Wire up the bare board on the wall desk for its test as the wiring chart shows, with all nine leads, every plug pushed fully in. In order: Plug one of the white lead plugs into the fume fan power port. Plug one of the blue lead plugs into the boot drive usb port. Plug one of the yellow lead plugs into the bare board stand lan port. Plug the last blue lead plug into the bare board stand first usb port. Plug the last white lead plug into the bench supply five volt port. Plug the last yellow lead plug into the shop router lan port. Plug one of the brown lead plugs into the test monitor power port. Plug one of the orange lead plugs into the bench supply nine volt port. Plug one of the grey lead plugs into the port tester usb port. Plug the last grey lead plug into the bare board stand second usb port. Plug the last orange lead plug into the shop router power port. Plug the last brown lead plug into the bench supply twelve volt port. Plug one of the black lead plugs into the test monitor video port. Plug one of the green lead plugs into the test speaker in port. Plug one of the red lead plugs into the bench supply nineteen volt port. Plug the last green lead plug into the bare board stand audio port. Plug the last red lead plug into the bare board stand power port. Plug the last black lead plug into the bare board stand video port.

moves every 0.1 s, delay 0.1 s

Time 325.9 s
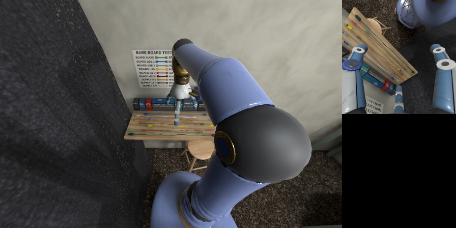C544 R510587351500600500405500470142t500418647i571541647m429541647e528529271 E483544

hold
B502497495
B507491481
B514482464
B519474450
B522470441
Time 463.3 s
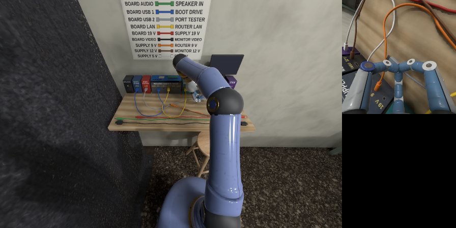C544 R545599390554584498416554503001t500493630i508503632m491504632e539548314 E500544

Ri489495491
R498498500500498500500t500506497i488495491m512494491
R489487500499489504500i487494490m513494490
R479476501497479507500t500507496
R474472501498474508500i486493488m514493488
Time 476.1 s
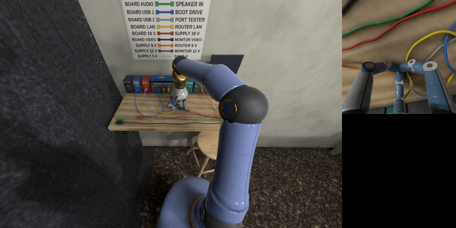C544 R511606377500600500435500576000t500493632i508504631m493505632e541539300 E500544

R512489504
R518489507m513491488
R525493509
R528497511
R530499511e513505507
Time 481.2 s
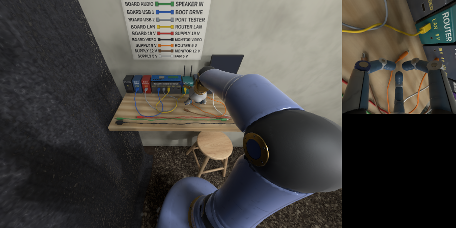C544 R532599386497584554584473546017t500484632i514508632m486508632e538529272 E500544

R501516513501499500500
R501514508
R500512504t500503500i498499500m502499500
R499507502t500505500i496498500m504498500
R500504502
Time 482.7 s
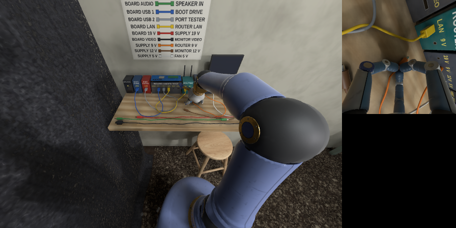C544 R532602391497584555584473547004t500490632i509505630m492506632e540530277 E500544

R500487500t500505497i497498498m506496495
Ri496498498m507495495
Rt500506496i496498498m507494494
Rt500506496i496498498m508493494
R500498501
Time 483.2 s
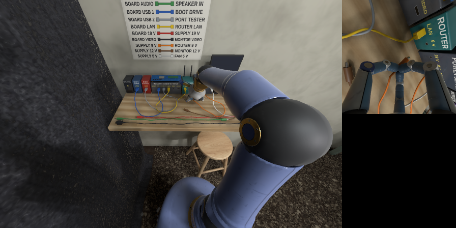C544 R532598391497584555584473547001t500491632i506504629m492506632e540530277 E500544

R498488504503503500500t500508495i495497497m509493492
R496479508505506500500
R495486513505505500500
R496500517504504500500m510492492
R497508518
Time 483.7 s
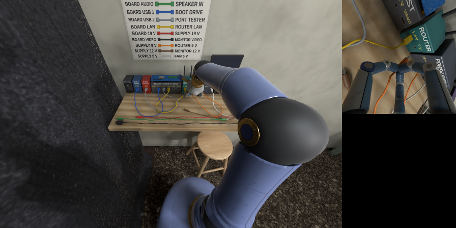C544 R531593397501580560587470538001t500492632i506504629m492507633e539531279 E500544

R499508516
R500506510
R500502503501500500500
hold
hold
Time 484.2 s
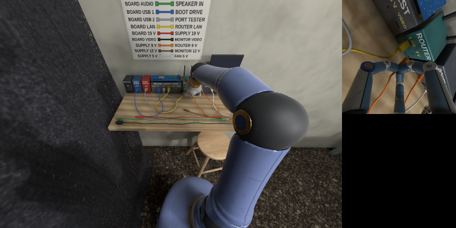C544 R530596401502579561588469538001t500492632i506504629m493507633e540532283 E500544

R501499503501501500500
R501499506502501500500
R500500507
R500500506
R501500505
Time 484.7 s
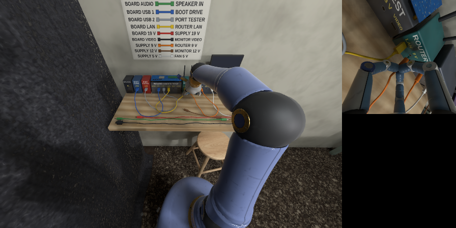C544 R531596404502578562588469536001t500492632i506504629m493507633e540532285 E500544

R501500506
R500500507
R500500507t500509495i494496496m511492491
R500500509t500510494i493496495m512491490
R500501510t500511492i491495493m514490488
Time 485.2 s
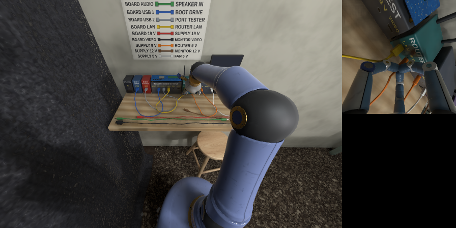C544 R531595407502579562588469537001t500491633i506503629m492506633e541533288 E500544

R500501509501501500500
hold
hold
R500500502
R500500499500500500500
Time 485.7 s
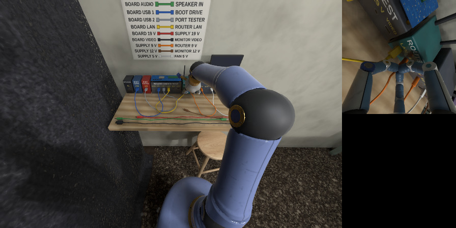C544 R531596407502578562588469536001t500491633i506503629m492506633e541533288 E500544

R499499498t500507495i495497496m510492491
R499497498t500500498i501500500m502497496
R500492495t500495500i506503503m496500499
R500485491t500494500m495500499
R500477485499498499500t500495500i505503502m496501499
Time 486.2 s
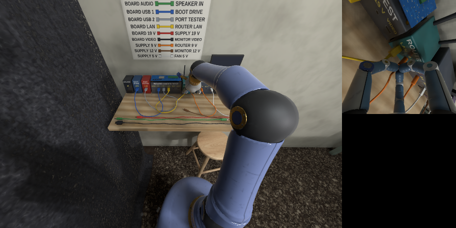C544 R531592405502578562588469536008t500488632i510506632m490506632e540532285 E500544

R501474481498495499500i503502501m497501500
R501477476495487498500t500497500i503502500m497502500
R502483471492478496500t500498500m498501501
R503490469491472497500
R502495467492469498500
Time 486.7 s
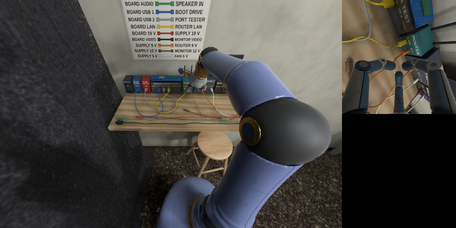C544 R531582391489584553571469563016t500483632i514508632m486508633e540530276 E500544

R502498467494467499500
R503500467495467500500
R503502469497468502500
R503506471498470503500
R503514476499475503500
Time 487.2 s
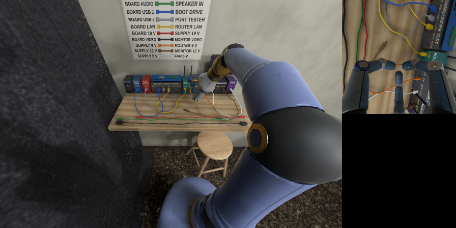C544 R531582375465586536529473592017t500483632i514508632m486508633e541529271 E500544

R502524481500481503500
R501530485500485502500
R501529488500488502500
R501519493500493501500
hold
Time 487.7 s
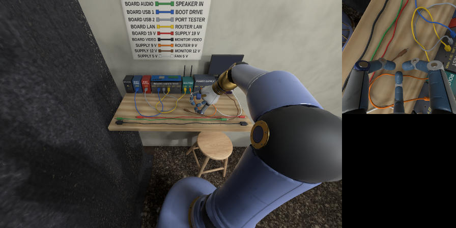C544 R532595366451584524500473596017t500483632i514508632m486508633e542529272 E500544

hold
hold
R494506503500501500500
R487511507500503501500
R486513508500504501500
R488513507500504500500
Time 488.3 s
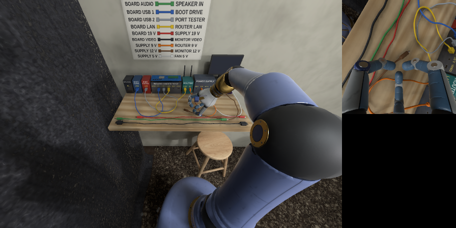C544 R528599368452584525503473596017t500483632i514508632m486508633e542530273 E500544

R491511505
R495510503
R497510502
R498510501t500503500i498499500m503499500
R498506501t500505500i496498500m505498500
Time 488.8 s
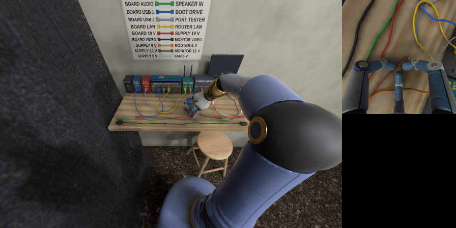C544 R525604370452584526505473596017t500483632i514508632m486508633e543530275 E500544

R497505502t500505500m504497500
R496505504t500505500i501500500m504496499
Rt500504501i501500501m504497500
R497505503t500502500m504497500
R496504503t500499500m500499500
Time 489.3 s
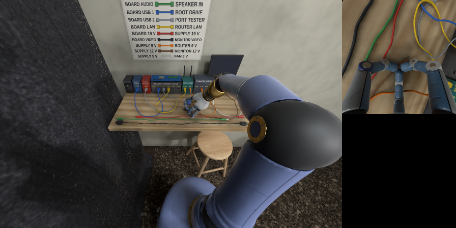C544 R524605370452584526505474596006t500489633i512507631m492505633e543530276 E500544

Rt500504498i496498498m505497496
Rt500504498
R498499502
R498494502501501500500
R498486501
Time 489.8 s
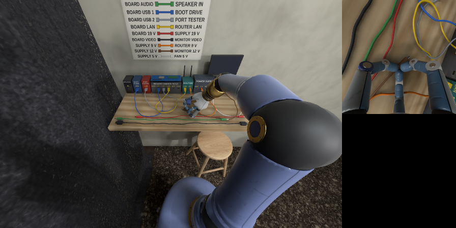C544 R524604370453584526506474596004t500490632i510506630m493505633e543530275 E500544

R500481500t500504498i497498499m506496496
R500487500i496498499m506495495
R500496500t500505497i496498498m507494494
Rt500506496i496498498m508494493
Rt500507496m509493493
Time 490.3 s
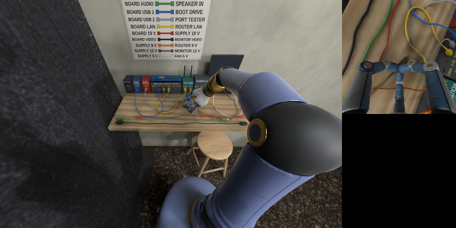C544 R523599370453584527506473596002t500490632i507504629m493506633e542530274 E500544

R501497501500501500500t500506496m508493493
R508485506499511498500t500507496i495498497m510492492
R515473511497521497500t500508495i495497496m511492491
R520472514497526497500i494497496
R524478518499527497500t500509494i493496495m513490489
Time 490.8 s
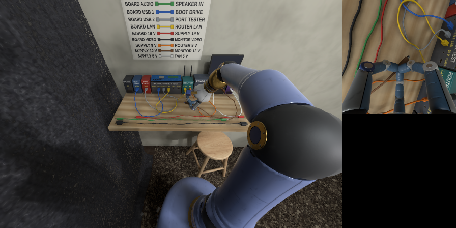C544 R528591374461586533525475594001t500491632i507503629m493506633e541529272 E500544

R528488521500527498500t500510493i492496494m513490488
R531496523501527499500i491495494m514489488
R532500524503527499500t500511492i491495493m515489487
R531501523505527500500
R530507522506527501500
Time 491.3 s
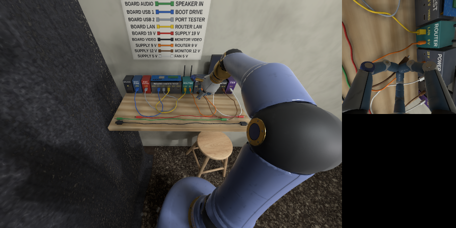C544 R543587385482587547564474573000t500491633i506503630m494506634e542530275 E500544

R529513522506526501500
R522516520506520501500e507502509
R516516518505515501500
R509513517504508501500
R502511516
